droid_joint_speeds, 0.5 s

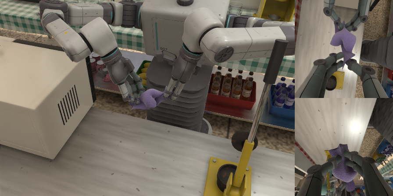R joints 122 39 -94 88 -58 76 46, 581 -40 1050, -2 47 -88, -100 -4 0, 4, tips 0 -14 145, 12 6 146, -12 10 144. L joints 132 35 -99 85 -57 86 -125, 573 62 1090, 0 -29 -96, -100 -8 3, 0, tips 0 8 147, 12 -8 148, -12 -6 147. Torso joints 153. Camera 1176 183 1602, -72 -23 -66, -31 95 0

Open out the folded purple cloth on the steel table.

[-0.05, -0.10, -0.01, -0.05, -0.03, -0.12, 0.08, 1.00, 0.000, -0.006, 0.002, 0.000, 0.007, 0.003, 0.000, 0.005, 0.001, 0.17, -0.29, -0.15, -0.33, -0.14, 0.40, -0.25, 1.00, 0.000, 0.000, 0.000, 0.000, 0.000, 0.000, 0.000, 0.000, 0.000, 0.000]
